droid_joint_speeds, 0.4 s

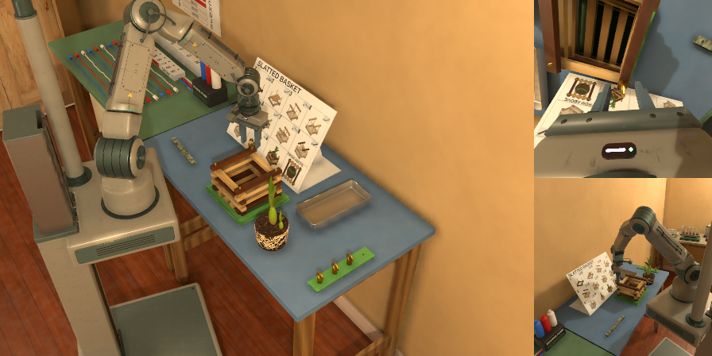R joints -62 40 -54 119 46 46 121, 470 147 150, 0 0 -100, -62 78 0, 42. Torso joints 571. Base. Camera 55 -1263 1298, 24 71 -66, 94 -33 -2

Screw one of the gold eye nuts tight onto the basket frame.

[0.32, -0.22, 0.46, 0.00, -0.42, -0.22, -1.61, 0.61, 0.000, 0.000, 0.000, 0.000]
